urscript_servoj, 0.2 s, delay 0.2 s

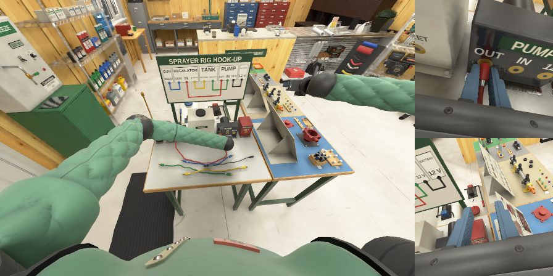R joints 113 76 -121 123 27 -46 -102, 792 -435 493, 90 1 -44, 0 -100 0, 34. L joints 69 8 -114 80 9 -71 -67, 858 -130 55, 84 6 -54, 7 -100 0, 15. Torso joints 928. Base. Head -1 48. Camera 140 -9 835, 66 -1 -75, -2 -100 0
servoj([1.9796, 1.3219, -2.1073, 2.1533, 0.4724, -0.8075, -1.7770]) # right
rq_move(177) # right
servoj([1.2045, 0.1410, -1.9817, 1.3879, 0.1524, -1.2340, -1.1768]) # left
rq_move(221) # left
set_torso([0.928])
set_base([0.000, 0.000, 0.0000])
set_head([-0.0226, 0.8366])

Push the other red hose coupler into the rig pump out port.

servoj([1.9790, 1.3206, -2.1076, 2.1516, 0.4727, -0.8068, -1.7766]) # right
servoj([1.2041, 0.1390, -1.9822, 1.3724, 0.1394, -1.2230, -1.1742]) # left
rq_move(255) # left
set_base([0.000, 0.000, -0.0001])
